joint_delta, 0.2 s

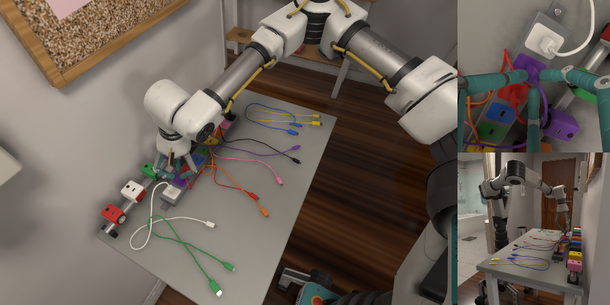R joints 110 32 -110 110 87 -72 78, 627 -75 68, 18 0 -98, 98 -1 18, 16, tips 0 -15 199, 13 7 199, -13 7 200. Torso joints 276. Base. Camera 277 201 681, 32 -53 -79, -88 -47 -4

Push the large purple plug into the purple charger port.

R500500500501499500501494t500503500i497498500m504498500 B500500500
